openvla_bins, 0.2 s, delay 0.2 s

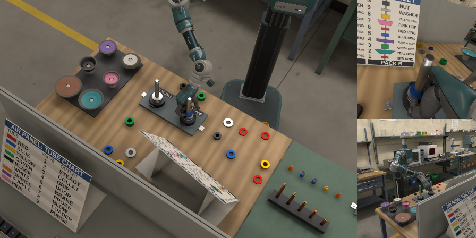R 45 -19 1889, 14 82 55, -89 34 -29, 22, tips 17 21 107, 17 71 108, 6 45 66, -10 42 58, -21 40 53. Base. Camera 2506, 4 -52 -85

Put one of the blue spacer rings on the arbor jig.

128 128 128 128 128 128 17 127 129 127 128 127 127 128 128 127 128 129 127 128 129 126 128 128 128
